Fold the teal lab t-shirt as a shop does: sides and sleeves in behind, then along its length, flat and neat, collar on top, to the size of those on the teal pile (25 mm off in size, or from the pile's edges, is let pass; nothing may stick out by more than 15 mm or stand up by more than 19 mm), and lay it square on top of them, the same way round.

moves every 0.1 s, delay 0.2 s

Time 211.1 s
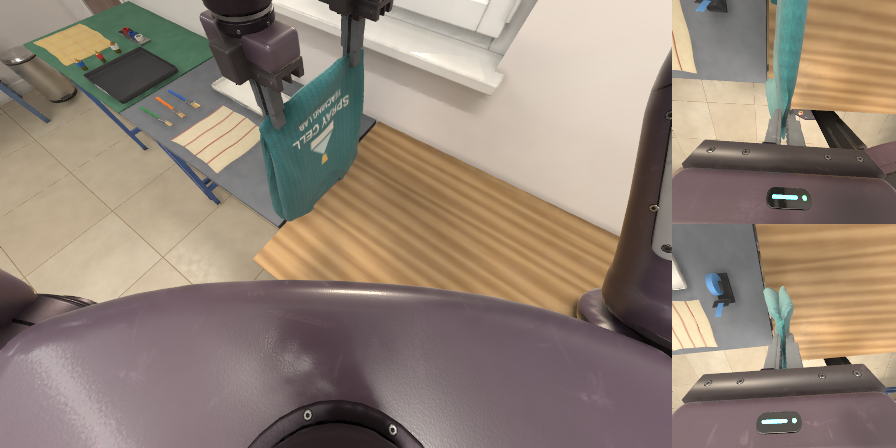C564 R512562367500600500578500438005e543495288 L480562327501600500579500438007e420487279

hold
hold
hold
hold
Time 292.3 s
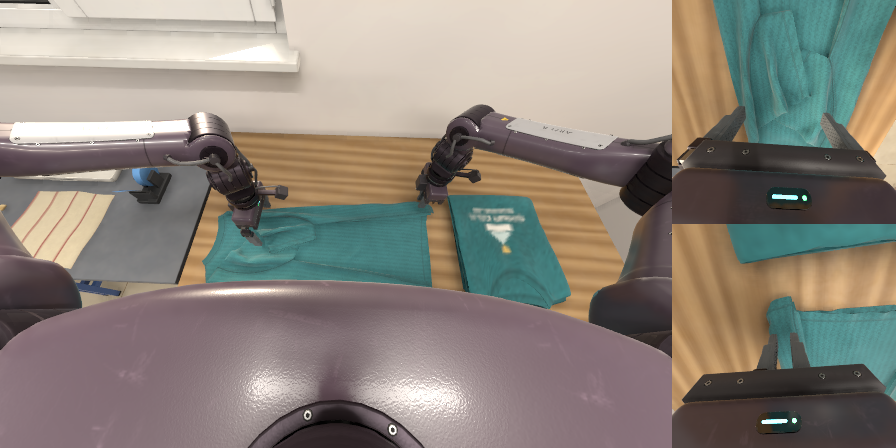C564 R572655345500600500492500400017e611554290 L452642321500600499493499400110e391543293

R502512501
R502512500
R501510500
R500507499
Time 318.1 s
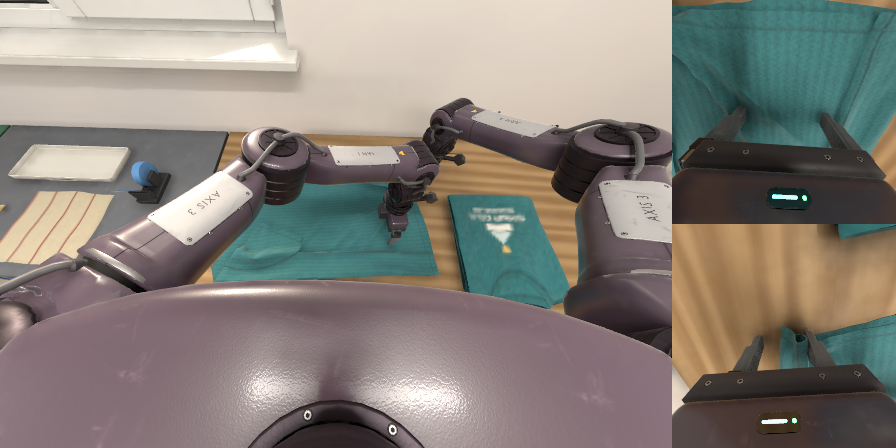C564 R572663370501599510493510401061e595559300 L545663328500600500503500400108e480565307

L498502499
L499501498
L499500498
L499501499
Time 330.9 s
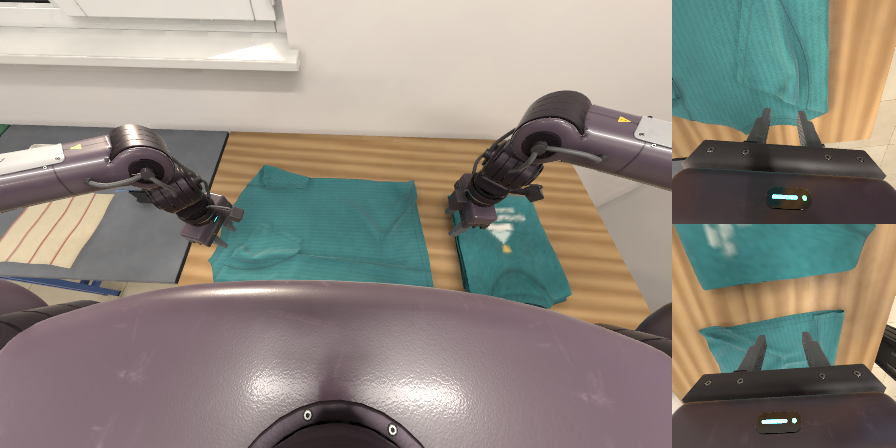C564 R577627313500600499492499400052e628538265 L432638309500600500472499404034e376542270

L501516487500507500494e498510495
L501516487501505500500
L500516488501504500500
L500518489
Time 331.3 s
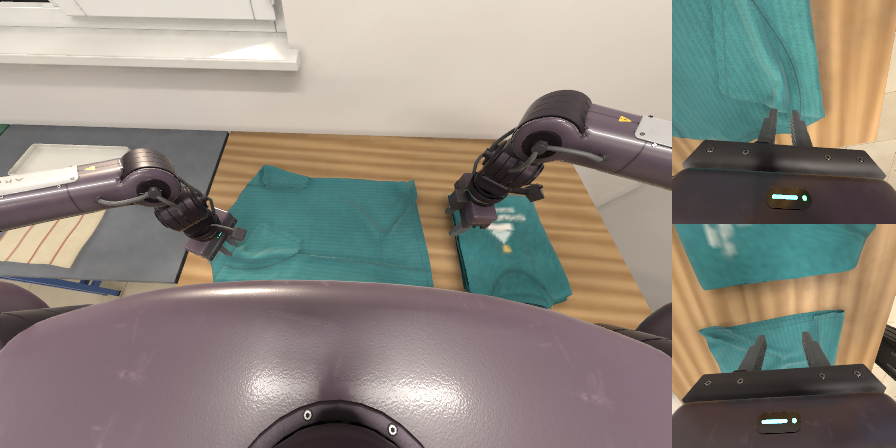C564 R577627313500600499492499400052e628538265 L432645303500600499462499407019e375545268

L500519490500500500496e500509500
L501519491
L501518493
L501517497
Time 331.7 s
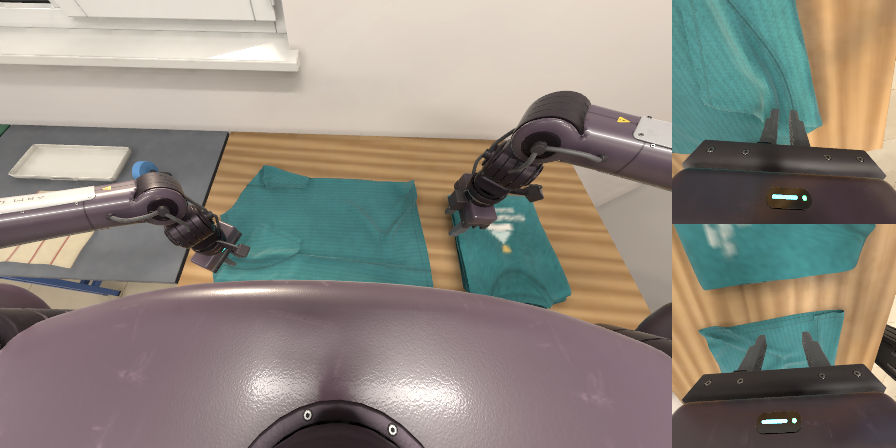C564 R577627313500600499492499400052e628538265 L432653298499600500459500409015e375549267

L500515499e503508505
L501511500
L501507500
L501503502
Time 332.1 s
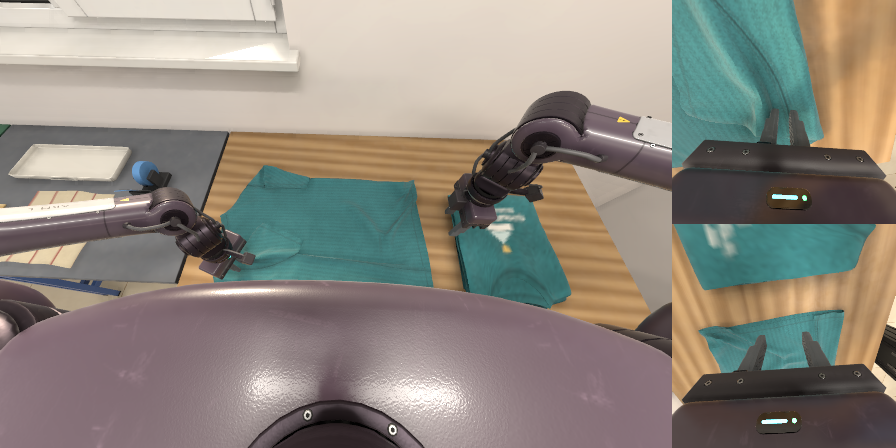C564 R577628313500600499492499400052e628538265 L433661297499600500459500409015e376552269

L501500503
L502499505
L503499506
L503499507
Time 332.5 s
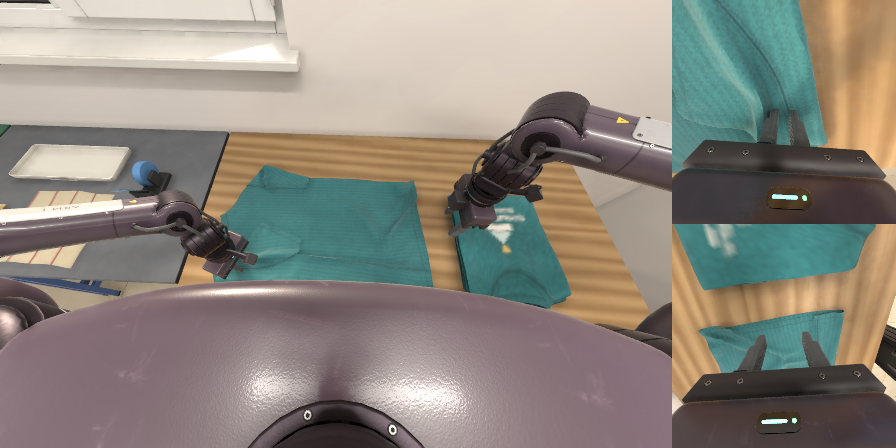C564 R577628313500600499492499400052e628538265 L433663298499600500459500409015e377553271

L503499508
L504500508
L504500508
L503499507
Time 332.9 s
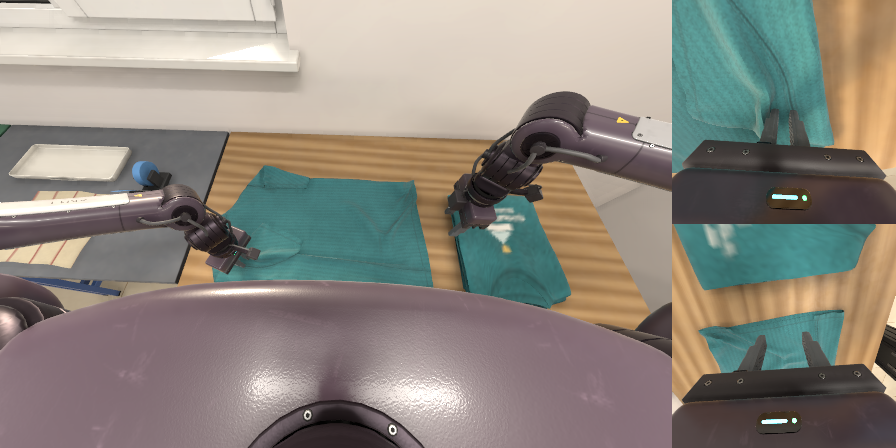C564 R577628313500600499492499400052e628538265 L434663301499600500459500409015e378553274

L503499507
L503500507
L504500508
L503500508
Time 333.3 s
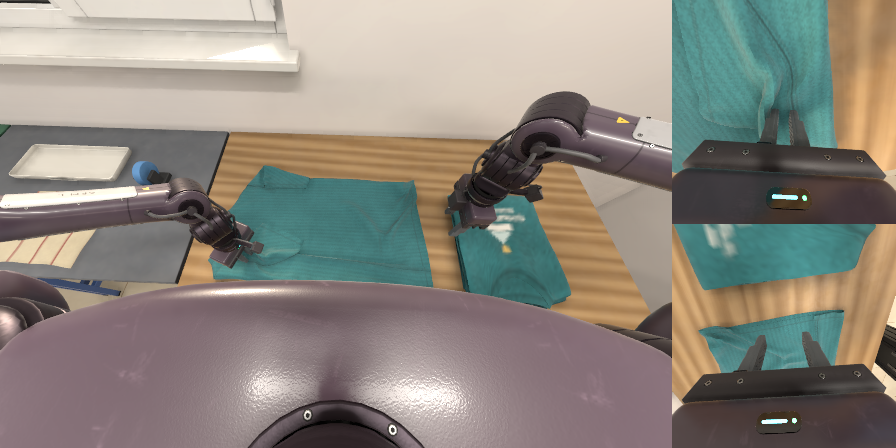C564 R577628313500600499492499400052e628538265 L436663305499600500459500409015e380554277

L503499507
L503499505
L501500503
L500500501
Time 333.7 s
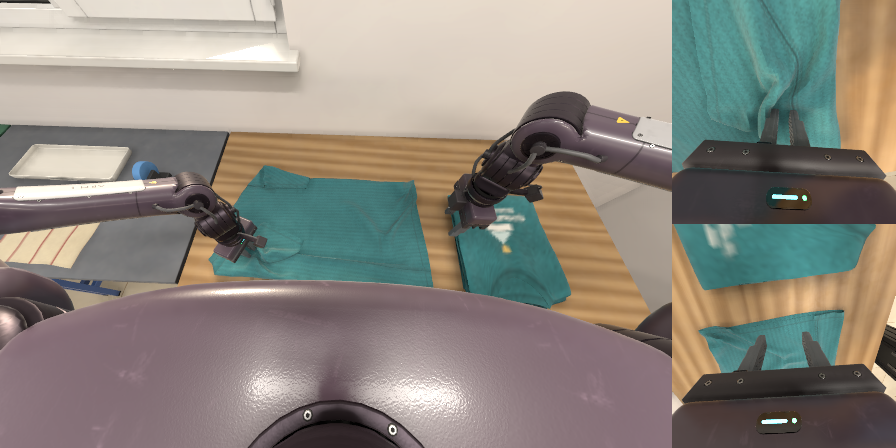C564 R577628313500600499492499400052e628538265 L438663308499600500459500409015e382554280

hold
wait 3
L500499498
L499499496
L498500494
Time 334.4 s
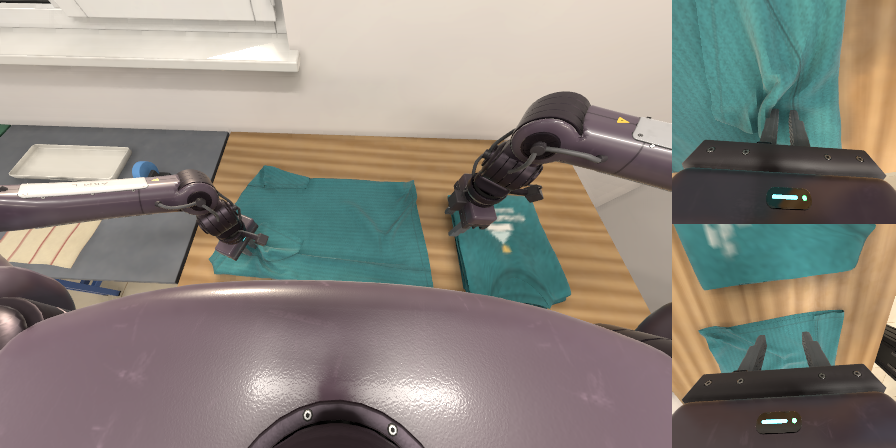C564 R577628313500600499492499400052e628538265 L438663309499600500459500409015e382554281

L497500492
L497500492
L497499492500501499500
L497499492
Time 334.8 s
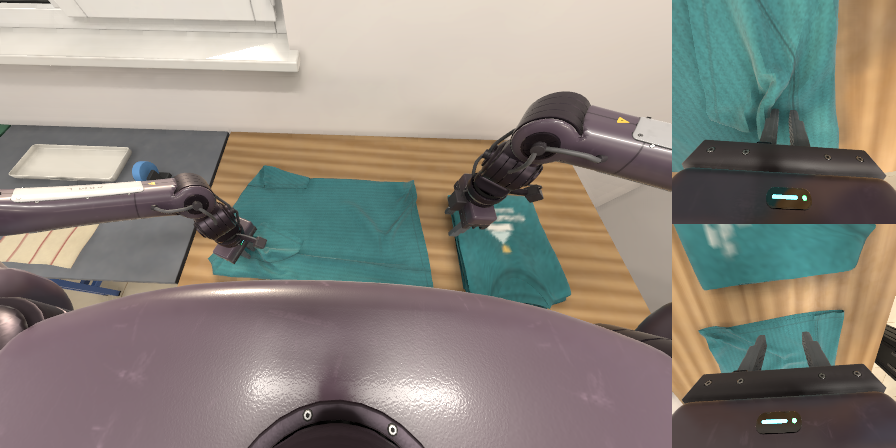C564 R577628313500600499492499400052e628538265 L437663307499600500459500409015e381554279

L496500492500500500500
L497500492
L497499491
L497499491
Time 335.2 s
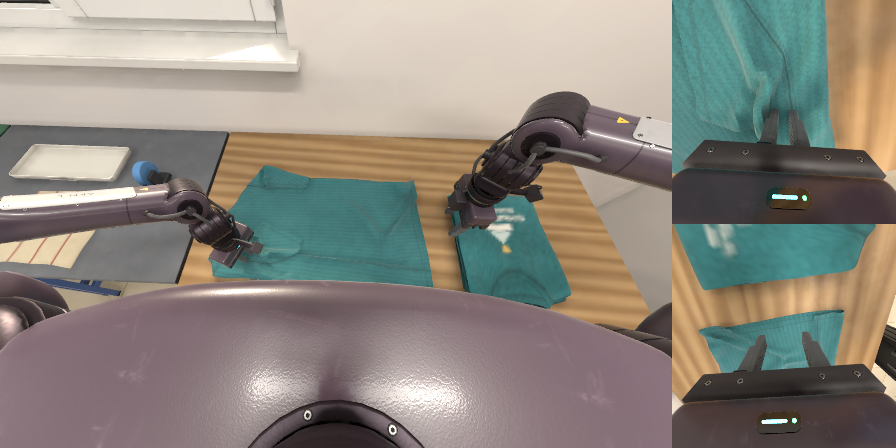C564 R577628313500600499492499400052e628538265 L436663304500600500459500409015e379554276

L497500492
L498500494
L499499495
L499496497
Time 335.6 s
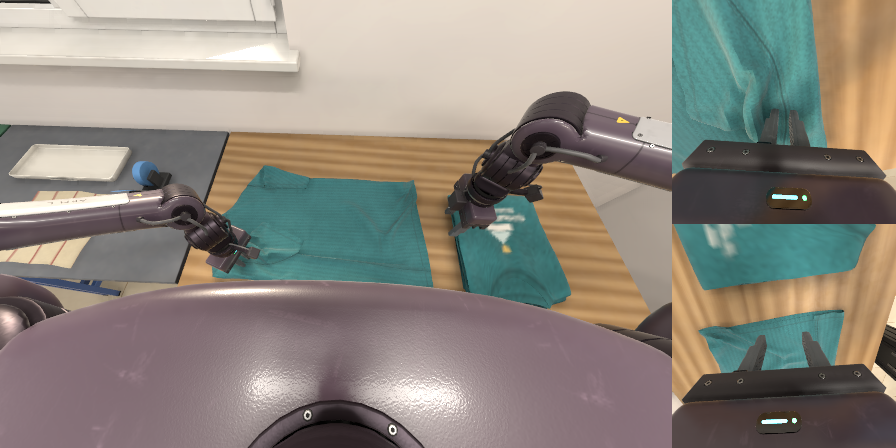C564 R577628313500600499492499400052e628538265 L434663301500600500459500409015e378553273

L499492498
L500487499
L500483500
L500481500
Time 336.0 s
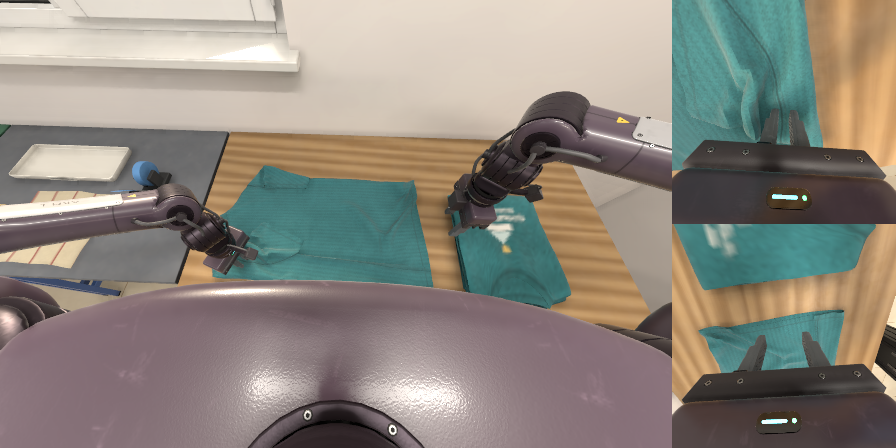C564 R577628313500600499492499400052e628538265 L434661300500600500459500409015e377553271

L500482499
L501484502
L502486505e502494506
L504488510
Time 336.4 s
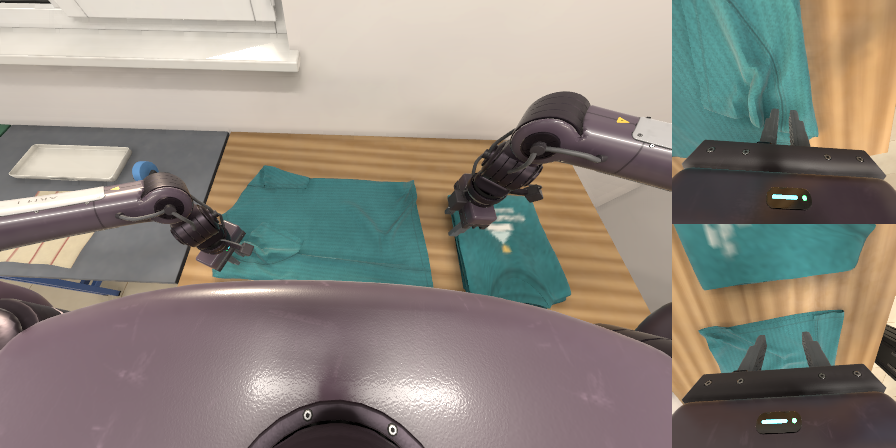C564 R577628313500600499492499400052e628538265 L434653300500600500459500409015e376551268

L507489516
L509491519
L510492521
L510493521
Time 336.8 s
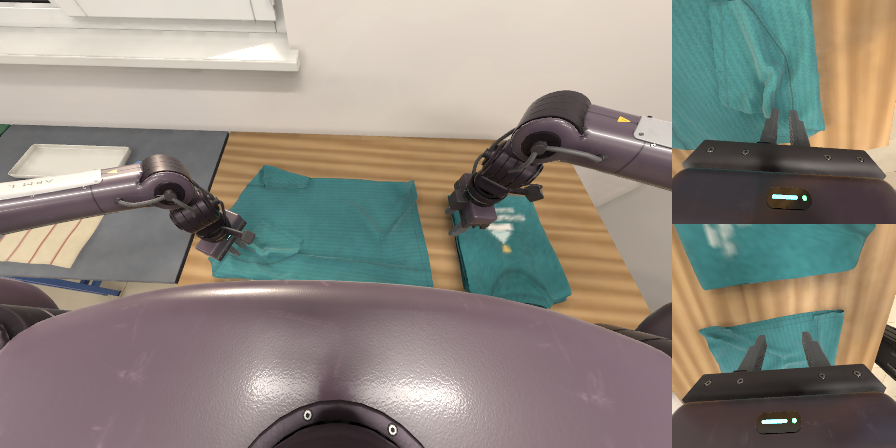C564 R577627313500600499492499400052e628538265 L436648306500600500459500409015e377549272

L510495520
L510499519
L509502517
L509504516
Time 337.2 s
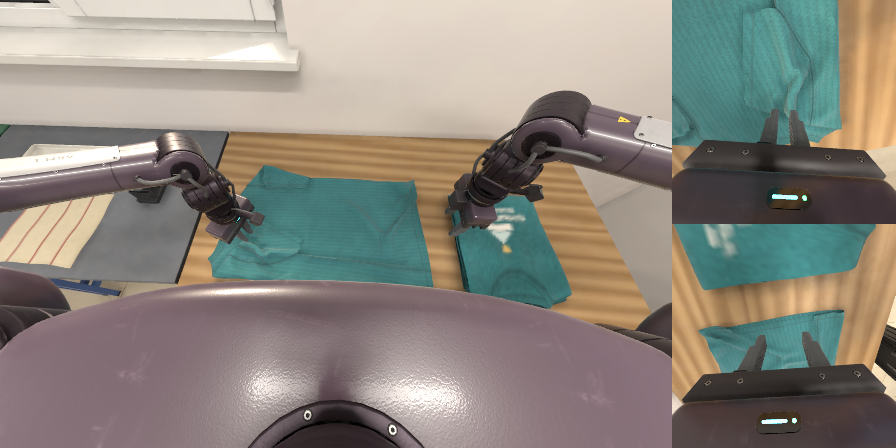C564 R577627313500600499492499400052e628538265 L441645315500600500459500409015e381548281

L509507515
L509509513
L508508512
L505507508e509501511
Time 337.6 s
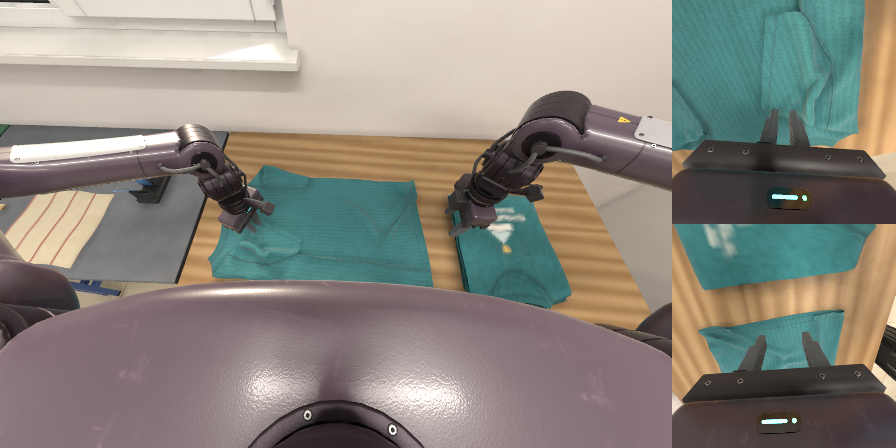C564 R577627313500600499492499400052e628538265 L445648323500600500459500409015e386549288

L503505505e507500508
L502502502e503500504
hold
hold
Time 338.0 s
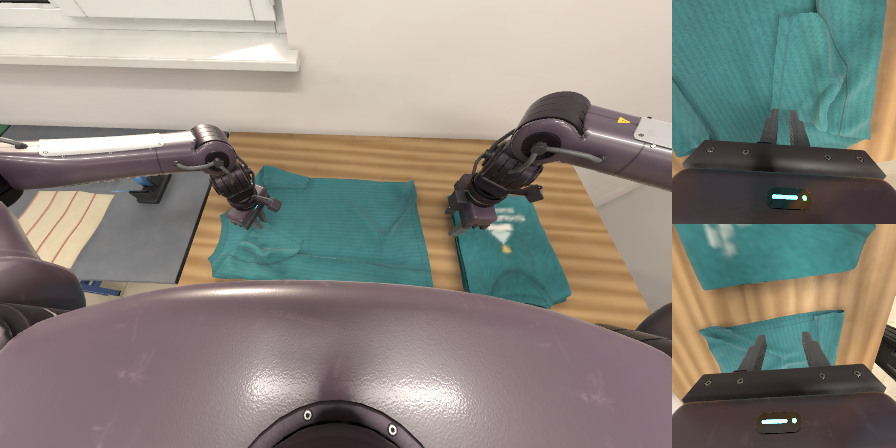C564 R577628313500600499492499400052e628538265 L448651326500600500459500409015e390550292

hold
L499502500
R500499499 L499504500
L499507500
L499509500
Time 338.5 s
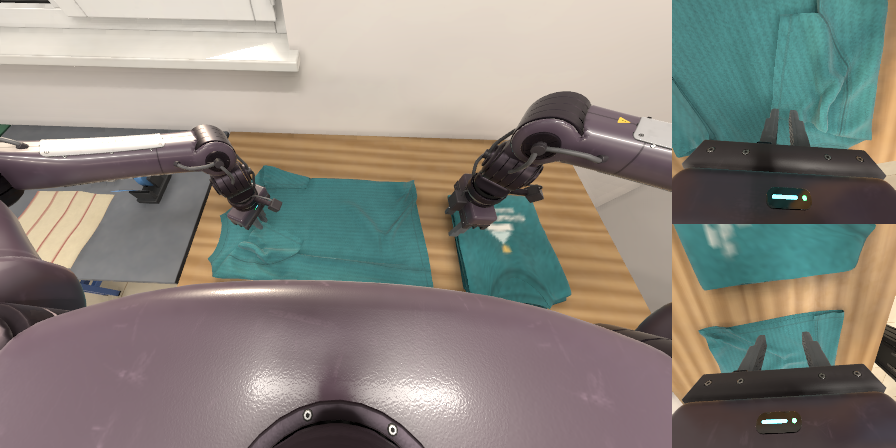C564 R577628313500600499492499400052e628538265 L447652326500600500459500409015e390550293

L499510499
L499510499
L499510500
L499510500
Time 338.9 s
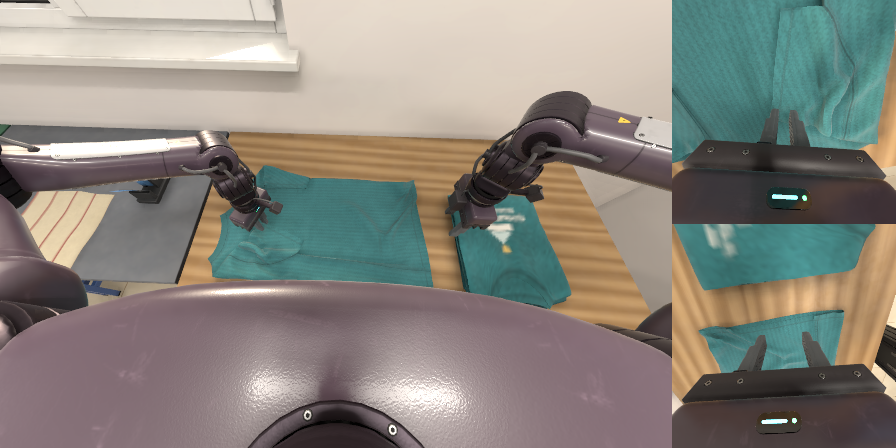C564 R577627313500600499492499400052e628538265 L447656327500600500459500409015e391552293

L499511500
L499510500
L499507499
L499505499
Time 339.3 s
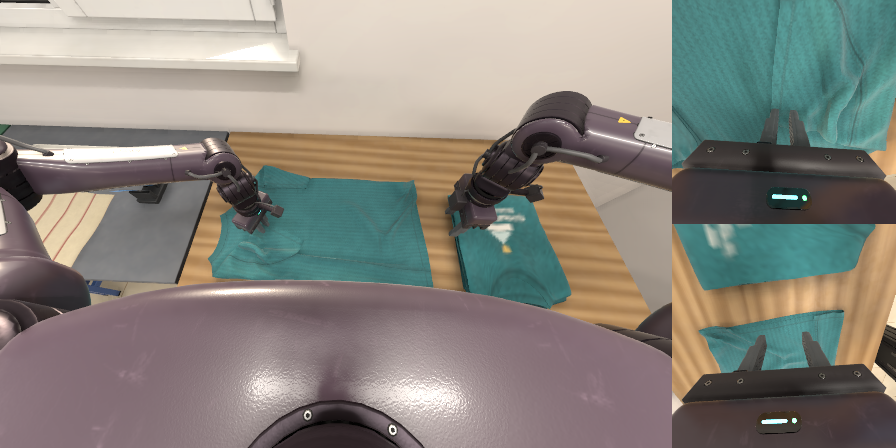C564 R577627313500600499492499400052e628538265 L447661327500600500459500409015e392554294

L501503501500501500500
L502500502500502500500
L502499502500503500500
L502499503501503500500
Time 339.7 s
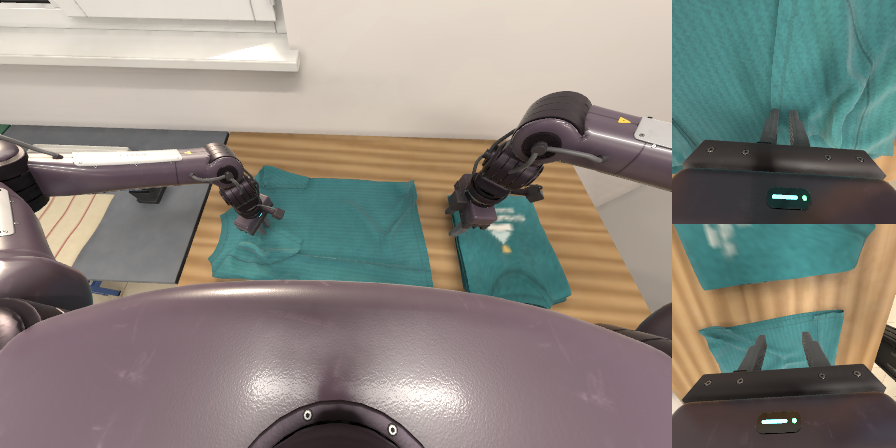C564 R577627313500600499492499400052e628538265 L447663327500600500458500409015e393555295

L503499504501504500500
L503499504500504500500
L503500504500504500500
L504500504500505500500
